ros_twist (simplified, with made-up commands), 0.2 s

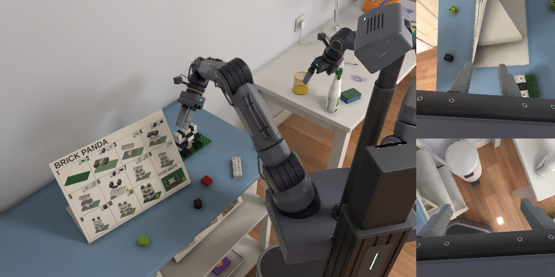R 509 -82 219, 37 13 -92, 33 -95 -1, 110. L 380 486 180, -55 48 -68, 83 40 -39, 40. Base. Camera -792 570 1193, 72 -11 -68, -18 -98 -3

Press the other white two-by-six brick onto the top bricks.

right_twist: {linear: {x: 0.000, y: 0.000, z: 0.000}, angular: {x: 0.00, y: 0.00, z: 0.00}}
right_gripper: {position: 0.110}
left_twist: {linear: {x: -0.075, y: 0.045, z: 0.015}, angular: {x: 0.36, y: 0.54, z: -0.25}}
left_gripper: {position: 0.040}
cmd_vel: {linear: {x: 0.000, y: 0.000}, angular: {z: 0.00}}
